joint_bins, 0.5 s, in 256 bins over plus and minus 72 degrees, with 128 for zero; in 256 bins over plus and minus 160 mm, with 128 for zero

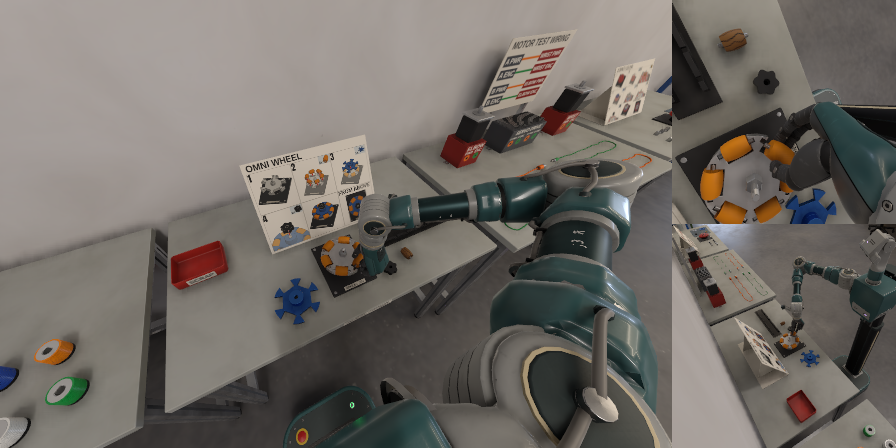R joints 87 71 -112 123 -104 72 25, 406 -250 80, 49 29 -82, -71 -41 -57, 22, tips 15 29 124, 24 65 125, 6 66 124, -10 42 56, -22 41 51. Torso joints 730. Base. Head -26 49. Camera 123 -38 648, 59 -28 -76, -43 -90 0

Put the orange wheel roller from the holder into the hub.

125 126 127 126 125 125 131 19 128 128 128 128 128 128 128 128 128 128 128 128 128 128 128 128 128 128 128 128 128
